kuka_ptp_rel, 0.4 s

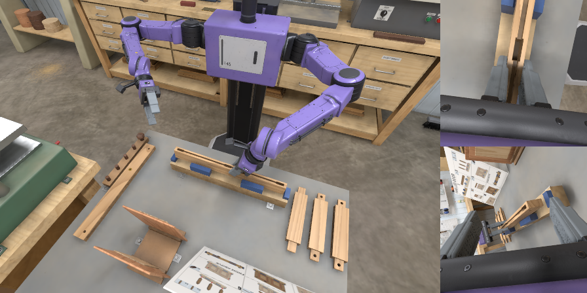R joints 96 90 82 131 75 30 76, 520 -226 203, 70 55 -45, -20 -46 -86, 94. L joints 97 35 76 77 99 79 -83, 588 104 100, -3 -45 -89, -100 7 0, 20. Torso joints 689. Base. Camera 1009 187 752, -60 -20 -78, -30 95 -1

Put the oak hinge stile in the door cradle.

R: PTP_REL {A1 0.00, A2 -0.05, A3 0.00, A4 -0.04, A5 -0.03, A6 0.01, A7 0.03}
R: GRIP(94.0)
L: PTP_REL {A1 -0.28, A2 -0.64, A3 -0.82, A4 -0.19, A5 -0.94, A6 -0.51, A7 0.70}
L: GRIP(0.0)
